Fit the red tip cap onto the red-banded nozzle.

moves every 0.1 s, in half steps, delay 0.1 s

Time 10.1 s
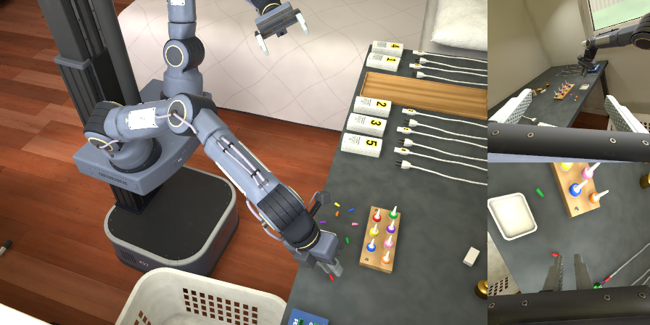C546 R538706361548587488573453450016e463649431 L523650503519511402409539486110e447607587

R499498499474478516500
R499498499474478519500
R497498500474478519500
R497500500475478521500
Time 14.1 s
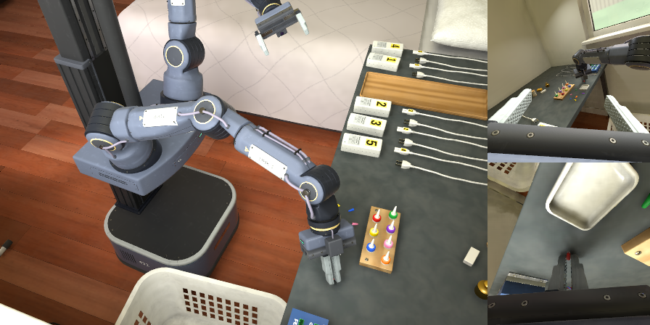C546 R538716360515587452595500530006e473661442 L523650503519511402409539486110e447607587

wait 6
R500480506500502497500
R503460511500504494500
R505452518504510484500
R503464520506518476500
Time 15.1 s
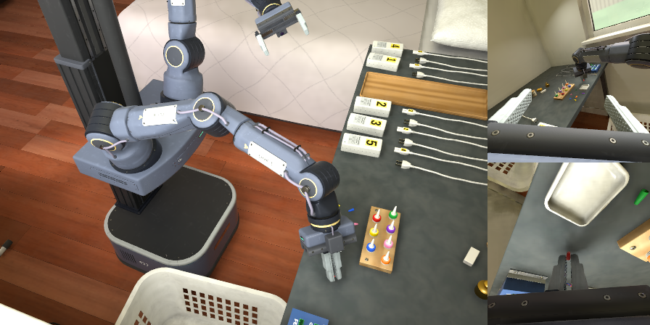C546 R539711361516586452596497528006e473657444 L523650503519511402409539486110e447607587

R503472520509524470500
R503480520510524469500e498472531
R503484520510524469500
R502484518512522470500
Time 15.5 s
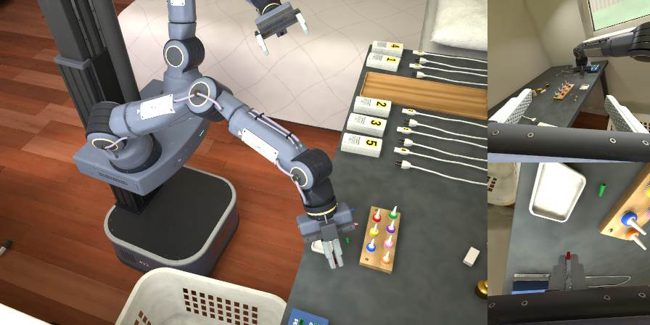C546 R540706366528585455596473509006e472651451 L523650503519511402409539486110e447607587

R503486520513522471500
R505488521513522471500
R506488522513522471500
R505488524516522471500
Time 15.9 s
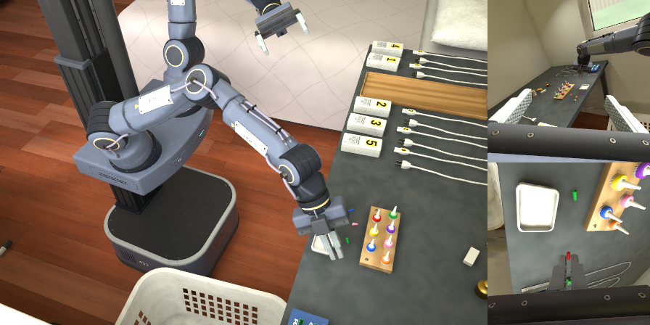C546 R541703369538583458589456493006e469645455 L523650503519511402409539486110e448607587

R506488525518522470500
R506490522516522471500
R506490525518520473500
R506492525520520473500
